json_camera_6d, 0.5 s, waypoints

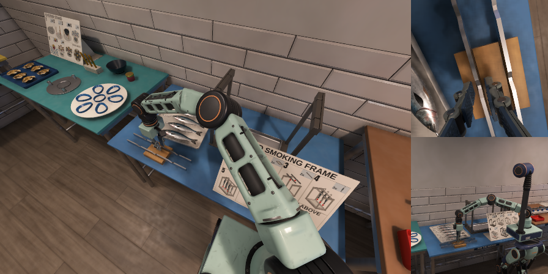R -240 43 829, 0 61 80, -46 71 -54, 20. Base. Head 27 53. Camera 731, 0 -61 -79
{"arm": {"position": [-0.240, 0.043, 0.829], "rotation": [0.886, 0.370, -0.279, -0.463, 0.705, -0.537], "gripper": 0.020}, "base": [0.000, 0.000, 0.000], "head": [0.470, 0.918]}

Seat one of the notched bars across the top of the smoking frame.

{"arm": {"position": [-0.240, 0.043, 0.829], "rotation": [0.887, 0.370, -0.275, -0.461, 0.710, -0.533], "gripper": 0.001}, "base": [0.000, 0.000, 0.000], "head": [0.470, 0.918]}
